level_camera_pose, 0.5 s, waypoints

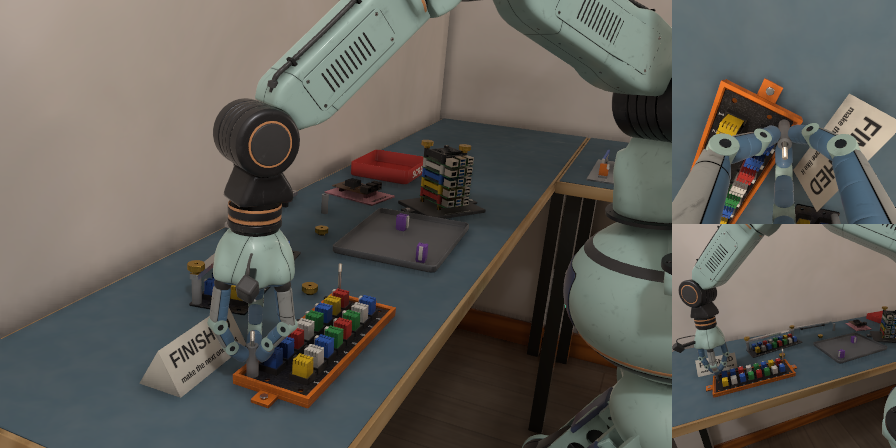R -79 419 730, -1 100 -1, -88 0 47, 9, tips 0 -13 146, 12 7 147, -10 6 147. Base. Camera 465, 2 34 94, 100 -5 0
R480605432499600499412500547009t500500500i500500500m500500500 B500500500

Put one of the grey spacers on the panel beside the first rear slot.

R480605432499600499412500547019t500494500i505503500m494503500
